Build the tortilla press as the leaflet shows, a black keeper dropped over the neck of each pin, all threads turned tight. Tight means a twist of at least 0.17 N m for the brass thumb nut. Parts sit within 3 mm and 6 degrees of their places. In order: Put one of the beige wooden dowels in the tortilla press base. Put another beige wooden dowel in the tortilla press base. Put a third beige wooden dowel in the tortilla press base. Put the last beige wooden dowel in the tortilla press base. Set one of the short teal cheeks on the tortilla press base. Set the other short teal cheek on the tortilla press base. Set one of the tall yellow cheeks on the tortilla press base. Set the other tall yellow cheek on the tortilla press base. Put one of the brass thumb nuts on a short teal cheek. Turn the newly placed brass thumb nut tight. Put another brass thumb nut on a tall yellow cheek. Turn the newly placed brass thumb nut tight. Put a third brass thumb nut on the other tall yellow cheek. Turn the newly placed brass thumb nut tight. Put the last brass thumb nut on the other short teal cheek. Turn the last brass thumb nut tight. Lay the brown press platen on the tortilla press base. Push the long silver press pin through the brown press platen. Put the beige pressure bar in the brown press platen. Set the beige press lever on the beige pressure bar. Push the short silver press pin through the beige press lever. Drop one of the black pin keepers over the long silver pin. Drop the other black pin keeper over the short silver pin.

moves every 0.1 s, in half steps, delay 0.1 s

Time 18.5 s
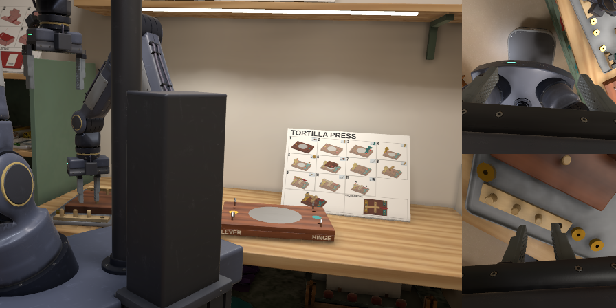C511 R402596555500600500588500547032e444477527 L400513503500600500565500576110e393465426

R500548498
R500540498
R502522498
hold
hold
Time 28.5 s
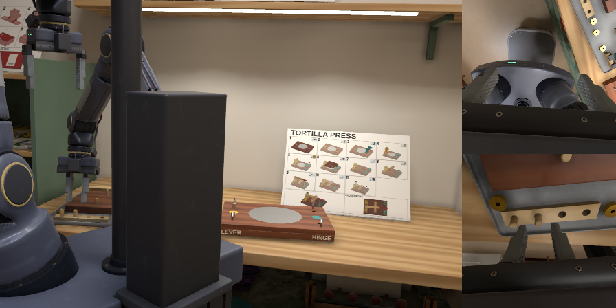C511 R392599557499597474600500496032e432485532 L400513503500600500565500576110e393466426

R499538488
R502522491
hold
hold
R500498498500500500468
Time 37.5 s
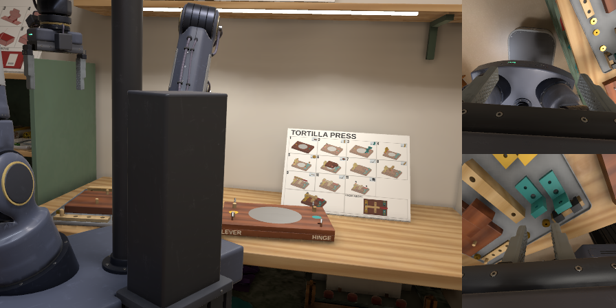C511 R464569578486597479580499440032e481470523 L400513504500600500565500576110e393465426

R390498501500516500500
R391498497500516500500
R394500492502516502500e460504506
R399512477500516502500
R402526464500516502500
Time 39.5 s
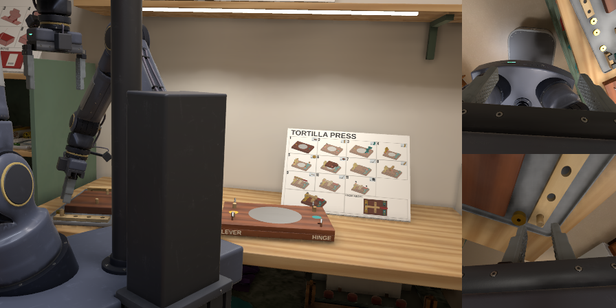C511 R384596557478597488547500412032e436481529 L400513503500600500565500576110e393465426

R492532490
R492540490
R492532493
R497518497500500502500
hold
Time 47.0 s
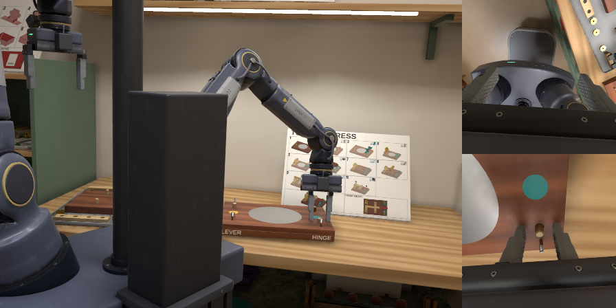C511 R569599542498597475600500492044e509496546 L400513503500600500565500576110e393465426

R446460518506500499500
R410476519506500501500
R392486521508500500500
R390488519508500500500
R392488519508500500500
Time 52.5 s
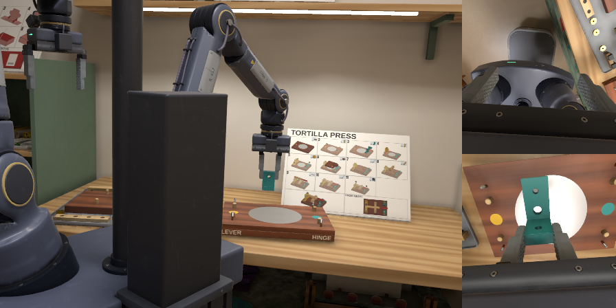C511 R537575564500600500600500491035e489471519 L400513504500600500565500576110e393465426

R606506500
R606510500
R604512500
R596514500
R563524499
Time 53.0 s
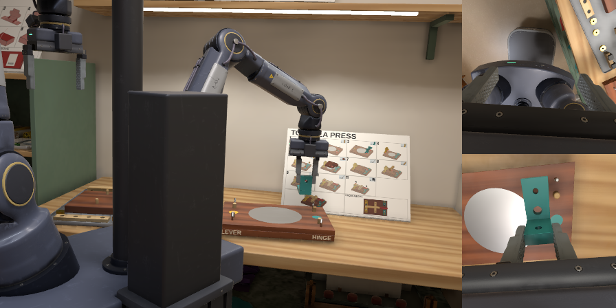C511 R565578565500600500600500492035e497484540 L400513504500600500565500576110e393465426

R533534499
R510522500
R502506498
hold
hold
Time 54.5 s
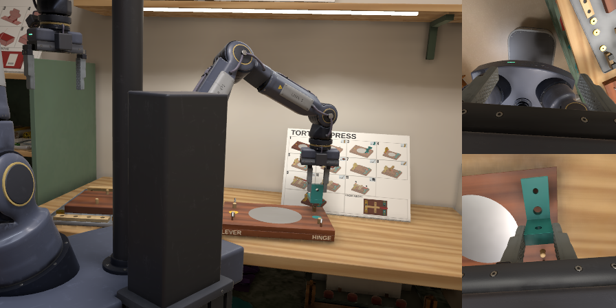C511 R571585565500600500600500492035e503491545 L400513503500600500565500576110e393465426

R502514500500500500500
R500516498
R499522496
R499524496
R500522498
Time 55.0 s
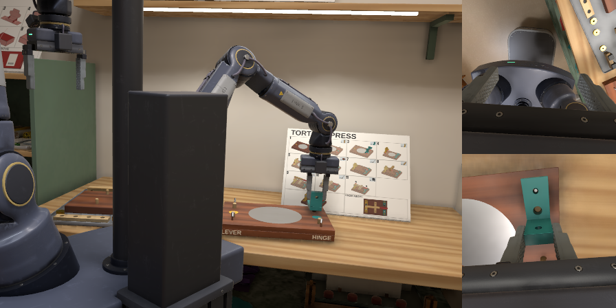C511 R572591565500600500600500492035e505494547 L400513503500600500565500576110e393465426

R500514498
hold
hold
R500500498
R500498498500500500511
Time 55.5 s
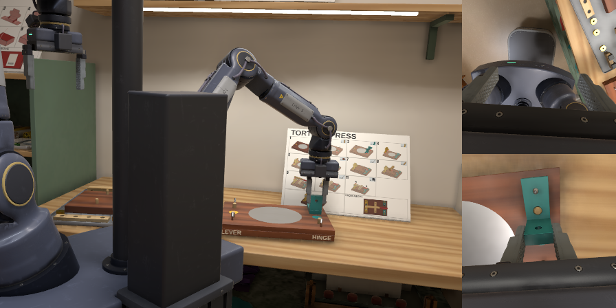C511 R572593566500600500600500492035e506496548 L400513503500600500565500576110e393465426

hold
hold
hold
R500492498
R497468497
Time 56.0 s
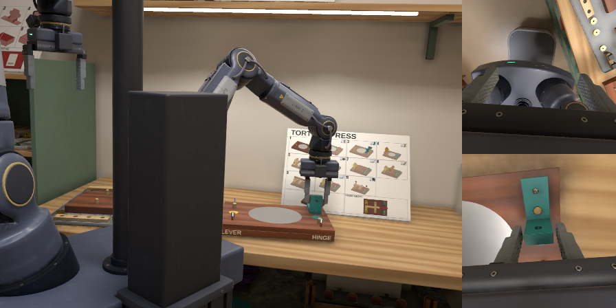C511 R572593566500600500600500492046e506496548 L400513503500600500565500576110e393465426

R489448498500500500510
R455454499
R416474499500498500500
R392488503
R388496501
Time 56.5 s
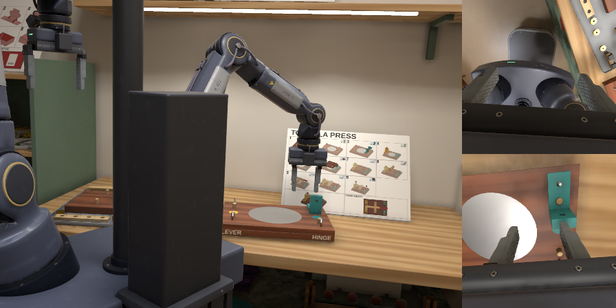C511 R559584566500600501600500492056e498486542 L400513503500600500565500576110e393465426

R388498501
R388498501500498502500
R386498502
R384498502498498500500
R384498502498498500500
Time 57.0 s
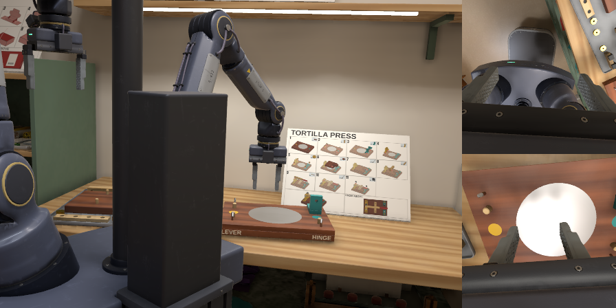C511 R529584567500600501600500493056e488474527 L400513503500600500565500576110e393465426

R388498503
R388496501500498502500
R386496502
R390498501
R386498502
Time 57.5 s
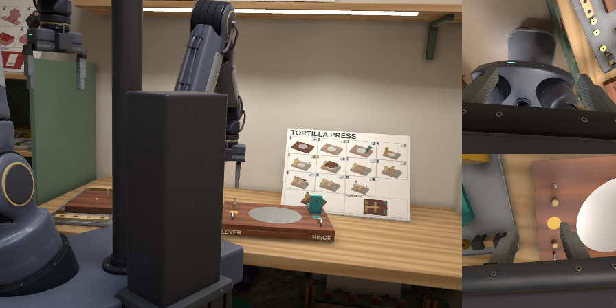C511 R499584568500600500600500495056e489469514 L400513503500600500565500576110e393465426

R386498502500498500500
R386498502
R388498501
R398500499500500502500
R426514499
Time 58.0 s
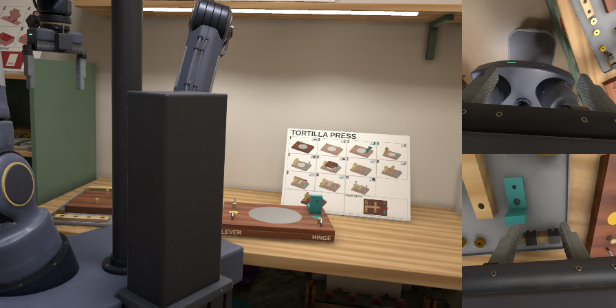C511 R469584569501600500600499497056e488469516 L400513504500600500565500576110e393465426

R459528499
R485522497
R497508497
hold
hold
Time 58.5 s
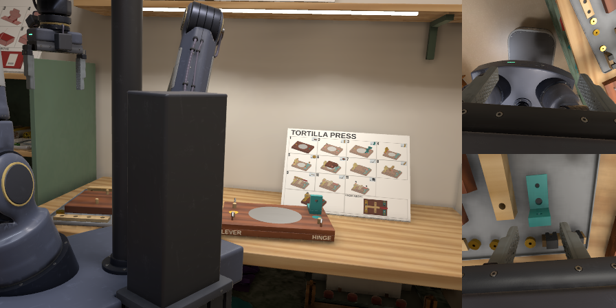C511 R461588569500600500600500497056e483470522 L400513504500600500565500576110e393465426

hold
hold
R500516498
R500534500
R502542500
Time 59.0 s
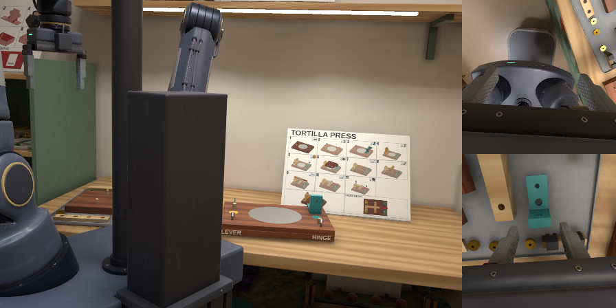C511 R461591569500600500600500497056e482471523 L400513503500600500565500576110e393465426

R502540498e468512533
R502536498
R500530498
R501518496
hold
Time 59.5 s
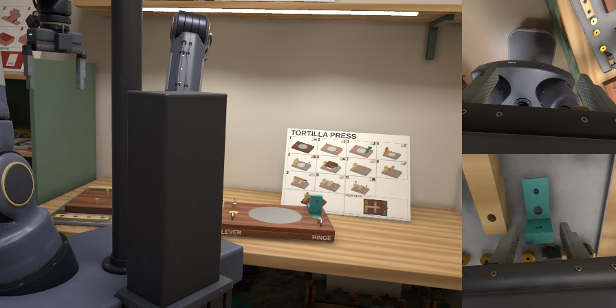C511 R461601570500600500600500497056e475474532 L400513504500600500565500576110e393465426

hold
R500498498500500500460
R500498498500500500460
R500498498500500500460
hold
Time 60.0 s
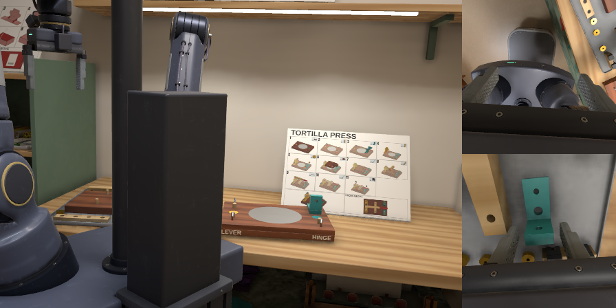C511 R461601570500600500600500497052e474474532 L400513504500600500565500576110e393465426

R502498498500500500460
R502498498500500500490
R501496496500500500490
R503478495500502500490
R507460496500506500500
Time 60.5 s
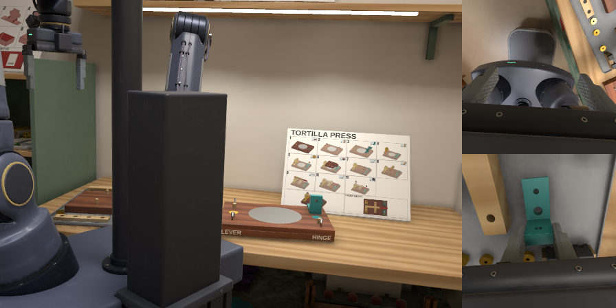C511 R461600569500600500600500496035e474474532 L400513504500600500565500576110e393465426

R517458494500518500500
R529466492500530500500
R539470490500536500500
R541472489500538500500
R541472489500538500500
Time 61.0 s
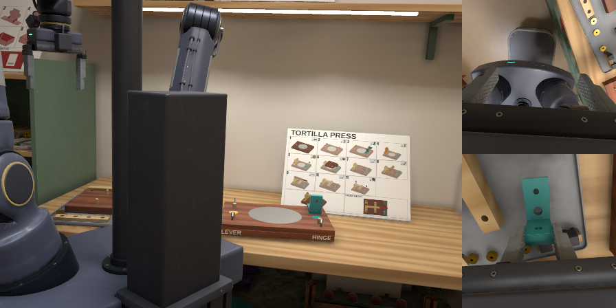C511 R468591568499600500597500474035e481471523 L400513504500600500565500576110e393465426

R541470489500538500500
R541470489500538498500
R541472489500538498500
R541470489500538500500
R539470490500538500500
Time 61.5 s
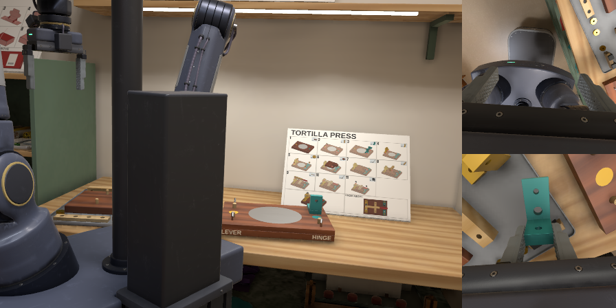C511 R479584566500600500581500442035e490469514 L400513504500600500565500576110e393465426

R541472489500538500500
R541474489500538500500
R543476491500538500500
R543480491500540498500
R545486488500538498500
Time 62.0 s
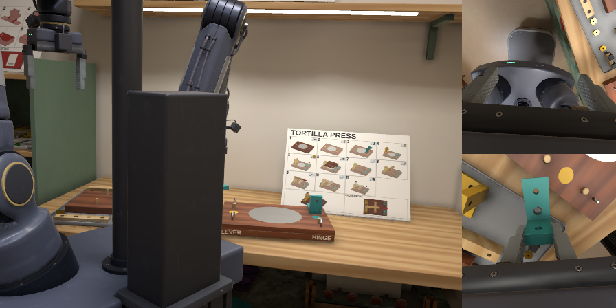C511 R490577564499600500556500417035e496469504 L400513503500600500565500576110e393465426

R547490488500538500500
R547494488500538500500
R547498488500538498500
R548500488500538498500
R548498488502538500500
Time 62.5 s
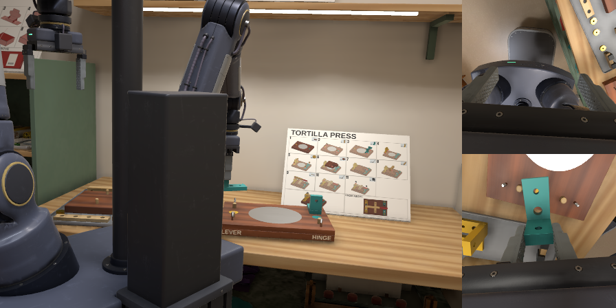C511 R502576561500600499523499403035e497468501 L400513503500600500565500576110e393465426

R548498488502538500500
R548498488500538500500
R547498490500538500500
R547498490500538498500
R548498488500538498500
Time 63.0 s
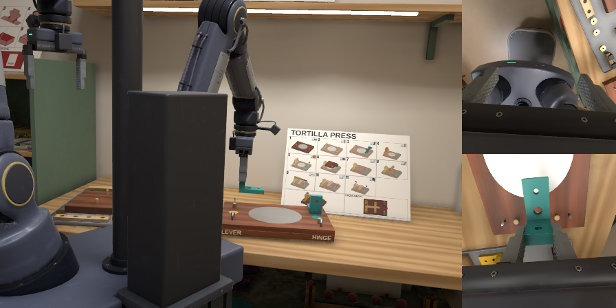C511 R516576559500600500487500401035e495468501 L400513503500600500565500576110e393465426

R548500488500538500500
R547498488502538500500
R547498488502538500500
R548498488500538500500
R548498488500538500500
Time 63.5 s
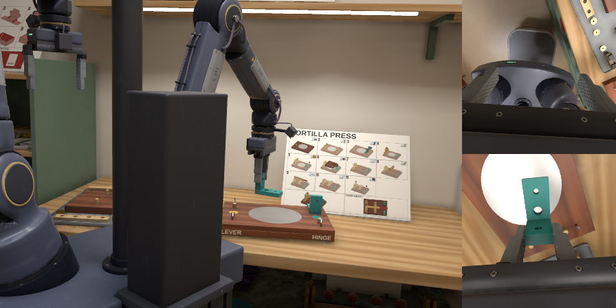C511 R528576556500600500453500412035e492468506 L400513503500600500565500576110e393465426

R549498490500538498500
R547500488500538498500
R547500488500538500500
R548500488500538500500
R548502488500538500500
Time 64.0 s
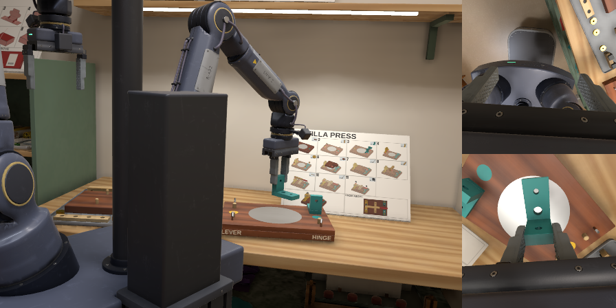C511 R542576554500600500425500434035e488470519 L400513503500600500565500576110e393465426

R547504488500538500500
R548506488500538498500
R547504488502536498500
R547504488502538500500
R547504488500538500500
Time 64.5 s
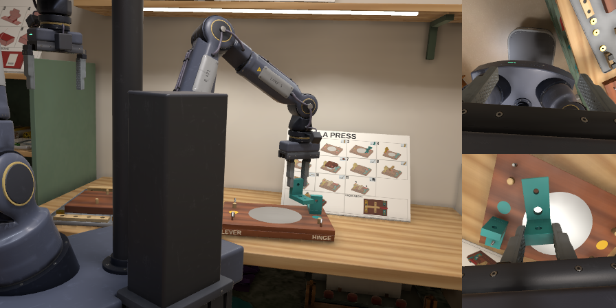C511 R554577551500600500407500464035e489477534 L400513504500600500565500576110e393465426

R548506488500538500500
R548504488500538498500
R545504488500536498500
R541508489500534500500
R529520492502524500500
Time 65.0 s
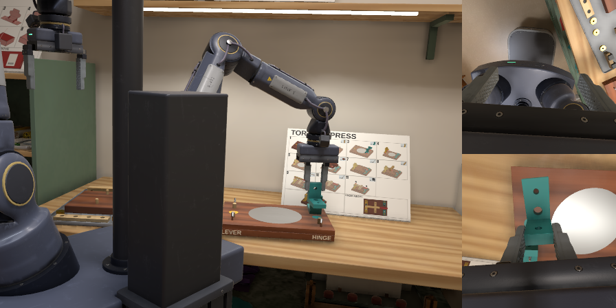C511 R567579549500600499400500498035e495486544 L400513503500600500565500576110e393465426

R517530494502512500500
R505522497500504500500
hold
hold
hold
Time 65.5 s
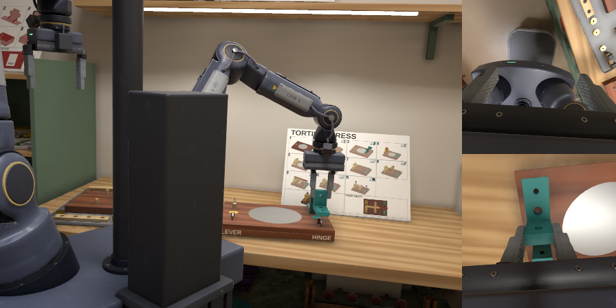C511 R570584548500600500400500507035e500492548 L400513503500600500565500576110e393465426

R499506496
R499516496502502500500
R499518496
R499514496
R500518498
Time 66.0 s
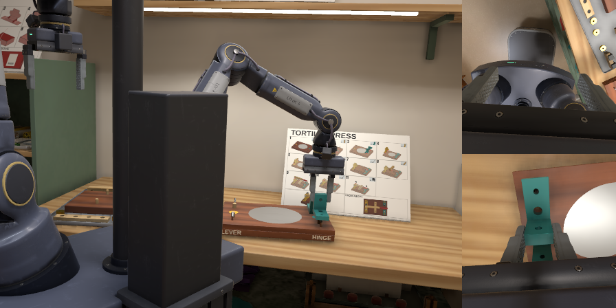C511 R570587548500600500400500508035e500493548 L400513503500600500565500576110e393465426

R500522498
R500522498
R500520498
R500512498
hold
